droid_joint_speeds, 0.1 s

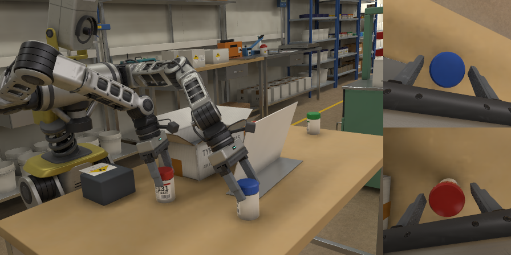R joints 111 9 -122 103 -90 52 -112, 426 14 73, 23 11 -97, 43 -90 0, 85. L joints 96 -1 -126 45 -87 53 63, 674 60 75, 49 9 -87, 18 -98 0, 85. Torso joints 350. Base. Camera 1141 -655 455, -65 72 -24, 76 65 -7

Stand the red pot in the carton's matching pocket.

[0.00, -0.01, -0.01, 0.00, -0.01, 0.01, 0.06, 0.23, 0.02, 0.02, 0.00, 0.05, 0.00, -0.02, -0.02, 0.23, -0.001, 0.000, 0.000, 0.00]
